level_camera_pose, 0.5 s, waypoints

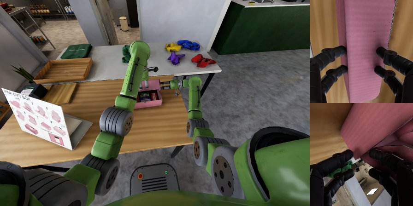R 56 584 605, -81 46 37, -58 -48 -66, 24, tips 18 -20 147, 18 20 146, -18 20 147, -18 -20 146. L -76 472 506, -4 97 24, 16 24 -96, 47, tips 19 31 147, 18 -32 147, -18 -32 147, -18 32 147. Base. Camera 1478, 0 81 59, 100 0 0
R514646401419546537442452434024t500500500i500500500m500500500r500500500 L481618376496597524516524404047t500500500i500500500m500500500r500500500 B500500500

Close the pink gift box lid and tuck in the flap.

R514648401420546538442452435024i500501500m500501500 L481618376496597525517526405045t500501500i500503500m500503500r500499499
